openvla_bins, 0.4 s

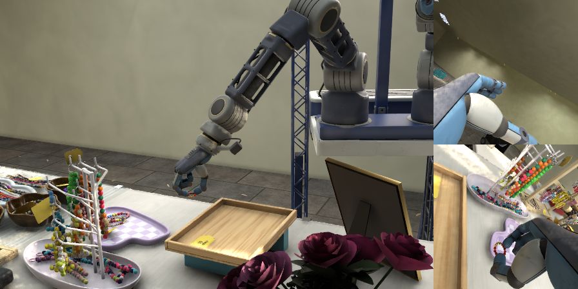R -63 123 1250, 4 97 22, -95 10 -29, 6, tips 14 25 90, 15 52 91, 5 37 57, -9 35 51. L 389 -321 1047, -89 1 -45, -44 11 89, 81, tips 13 10 103, 18 -89 104, 3 -89 105, -11 -90 102. Camera 583, -4 -96 -28

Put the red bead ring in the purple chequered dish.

71 140 156 119 176 138 12 128 128 128 128 128 128 128 128 128 128 128 128 128 128 128 128 128 128 255 128 128 128 128 128 128 128 128 128 128 128 128
